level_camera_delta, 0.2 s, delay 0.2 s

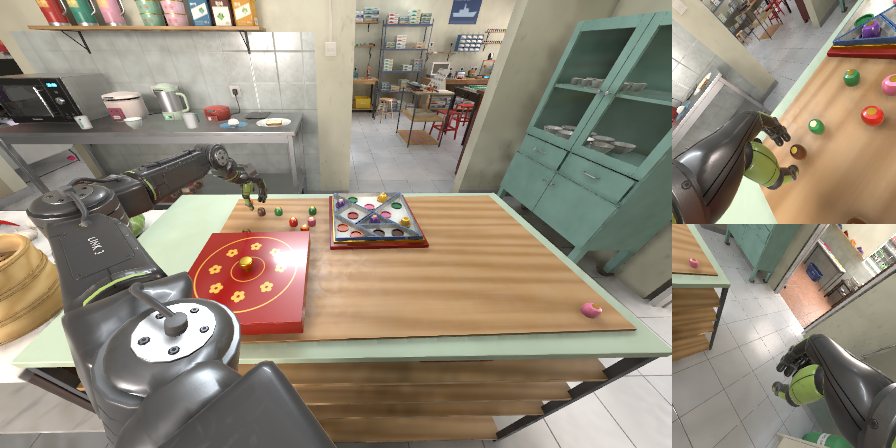R 504 247 -216, 0 100 0, 87 0 50, 15, tips 15 32 125, 21 62 125, 4 62 125, -12 62 122, -27 64 109. L -269 413 665, -1 100 1, -36 0 -93, 38, tips 15 -20 124, 24 -73 125, 7 -73 126, -10 -40 66, -22 -39 59. Base. Head 46 37. Camera 477, 0 60 80, 100 0 0

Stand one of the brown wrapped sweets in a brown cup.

R500500500500500500499i500501500m500499500r500500500l500500500 L499507501500500500501t500500500i500500500m500500500r500499499l500500500 B500500500
